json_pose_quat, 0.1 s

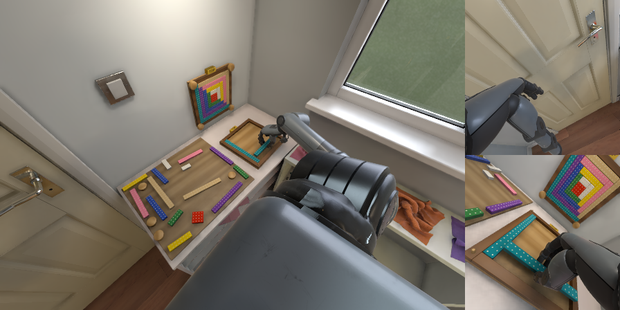R 352 -630 44, 2 1 -100, 100 0 2, 17, tips 17 31 124, 25 65 125, 6 64 124, -14 43 56. L 495 472 290, 0 0 -100, -100 0 0, 96, tips 17 13 122, 29 -106 123, 6 -107 125, -18 -107 121. Base. Head -50 51. Camera 99 -58 694, 40 -49 -78, -77 -64 0
{"right": {"position": [0.352, -0.630, 0.044], "rotation": [0.005, 0.706, 0.708, 0.009], "gripper": 0.017, "thumb": [0.017, 0.031, 0.124], "index": [0.025, 0.065, 0.125], "middle": [0.006, 0.064, 0.124], "ring": [-0.014, 0.043, 0.056]}, "left": {"position": [0.495, 0.472, 0.290], "rotation": [0.000, 0.707, -0.707, 0.000], "gripper": 0.096, "thumb": [0.017, 0.013, 0.122], "index": [0.029, -0.106, 0.123], "middle": [0.006, -0.107, 0.125], "ring": [-0.018, -0.107, 0.121]}, "base": [0.000, 0.000, 0.000], "head": [-0.878, 0.888]}

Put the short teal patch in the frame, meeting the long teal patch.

{"right": {"position": [0.352, -0.630, 0.039], "rotation": [0.006, 0.705, 0.709, 0.010], "gripper": 0.002, "thumb": [0.018, 0.042, 0.121], "index": [0.025, 0.059, 0.124], "middle": [0.006, 0.059, 0.123], "ring": [-0.013, 0.043, 0.056]}, "head": [-0.876, 0.888]}
